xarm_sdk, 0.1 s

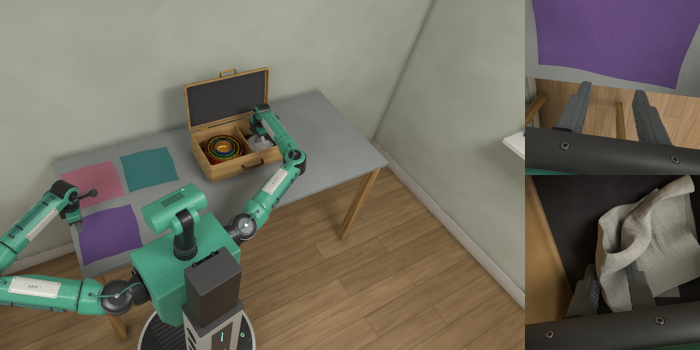R 582 -724 835, 12 -1 -99, -98 13 -12, 28. L 484 239 918, 0 -1 -100, -98 20 0, 44. Base. Camera -577 311 2293, 48 -46 -75, -60 -79 11
right.set_servo_cartesian([581.8, -724.2, 835.5, -173.0, 0.6, -97.5])
right.set_gripper_position(216)
left.set_servo_cartesian([484.0, 239.4, 918.5, -179.9, -0.3, -101.4])
left.set_gripper_position(343)
base.move(0.0, 0.0, 0.0)

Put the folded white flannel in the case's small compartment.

right.set_servo_cartesian([590.0, -725.5, 837.6, -168.3, 0.6, -97.5])
left.set_servo_cartesian([484.3, 239.4, 918.3, -179.9, -0.4, -101.4])
